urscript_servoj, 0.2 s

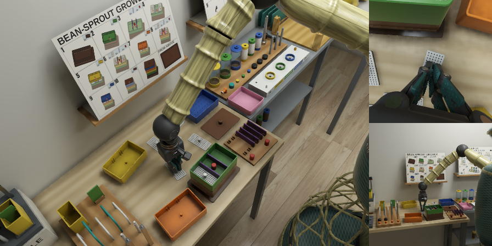R joints 116 3 34 89 -49 -44 93, 779 35 833, 0 0 -100, 63 78 0, 6. Torso joints 640. Base. Camera 518 550 1767, 23 -59 -77, -96 -26 -8
servoj([2.0322, 0.0602, 0.5984, 1.5576, -0.8575, -0.7670, 1.6190])
rq_move(242)
set_torso([0.640])
set_base([0.000, 0.000, 0.0000])

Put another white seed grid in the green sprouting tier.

servoj([2.0420, 0.0625, 0.6007, 1.5615, -0.8523, -0.7725, 1.6163])
rq_move(255)
set_base([0.000, 0.000, -0.0001])
